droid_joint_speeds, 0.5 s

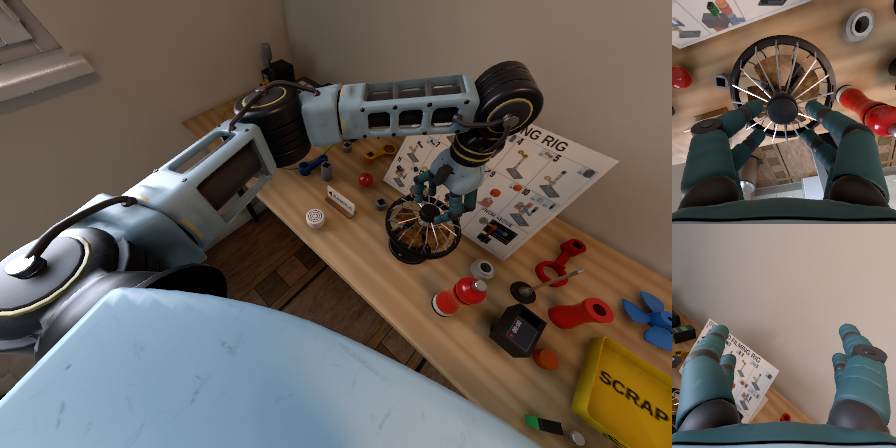R joints 24 52 28 140 -121 76 -86, 466 -317 1307, 98 18 -7, 19 -93 32, 112, tips 19 -66 131, 19 66 131, -19 66 131, -19 -66 131. L joints 86 6 -79 81 -96 100 -52, 459 -44 1000, 1 0 -100, -59 -81 0, 43, tips 19 30 131, 19 -30 131, -19 -30 131, -19 29 131. Torso joints 697. Base. Head 25 59. Camera 115 27 1382, 47 22 -85, 42 -91 0

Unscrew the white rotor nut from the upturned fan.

[0.00, 0.00, 0.00, 0.00, 0.00, 0.00, 0.00, 0.00, 0.000, 0.000, 0.000, 0.000, 0.000, 0.000, 0.000, 0.000, 0.000, 0.000, 0.000, 0.000, -0.04, 0.01, -0.03, 0.00, -0.03, -0.04, -0.01, 0.61, 0.000, 0.000, 0.000, 0.000, 0.000, 0.000, 0.000, 0.000, 0.000, 0.000, 0.000, 0.000, 0.000, 0.000, 0.000, 0.000, 0.00, 0.00]
